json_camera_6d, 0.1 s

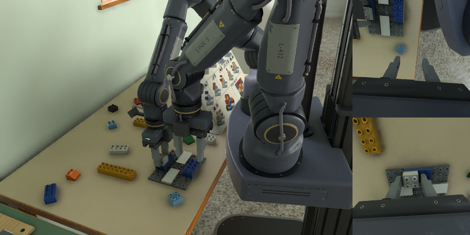R -47 126 996, 8 87 49, 45 -47 76, 41. L 34 91 808, 7 87 49, 89 17 -42, 48. Base. Camera 639, -7 -87 -49
{"right": {"position": [-0.047, 0.126, 0.996], "rotation": [-0.891, -0.162, 0.423, 0.447, -0.470, 0.761], "gripper": 0.041}, "left": {"position": [0.034, 0.091, 0.808], "rotation": [0.452, -0.465, 0.761, 0.889, 0.170, -0.425], "gripper": 0.048}, "base": [0.000, 0.000, 0.000]}

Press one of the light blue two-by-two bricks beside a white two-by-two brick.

{"right": {"position": [-0.048, 0.117, 0.992], "rotation": [-0.891, -0.162, 0.423, 0.447, -0.470, 0.761], "gripper": 0.041}, "left": {"position": [0.034, 0.092, 0.808], "rotation": [0.453, -0.464, 0.761, 0.889, 0.170, -0.425], "gripper": 0.048}, "base": [0.000, 0.000, 0.000]}
